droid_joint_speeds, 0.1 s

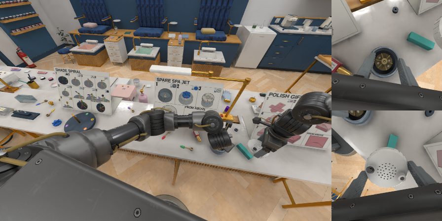R joints 103 38 -125 101 -62 5 -103, 519 -320 120, 0 0 -100, 96 -28 0, 92. L joints 57 -8 -74 83 -69 -62 -60, 512 -158 84, 50 -30 -81, -52 -85 -1, 50. Torso joints 924. Base. Head 20 48. Camera 125 26 669, 63 23 -74, 34 -94 0

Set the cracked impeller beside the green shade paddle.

[0.00, 0.01, 0.00, 0.00, 0.00, 0.00, -0.01, 0.28, 0.13, -0.15, 0.16, -0.37, -0.31, 0.31, -0.03, 0.60, 0.000, 0.000, 0.000, 0.00, 0.00, 0.00]
